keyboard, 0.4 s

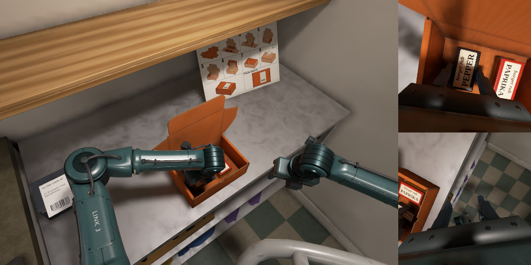R 280 636 325, 1 96 27, 97 6 -24, 60. L 16 722 374, -19 95 26, 82 1 57, 55. Base. Camera 751, 3 79 62, 100 -4 0

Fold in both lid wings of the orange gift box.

R> f1 L> f6 z15
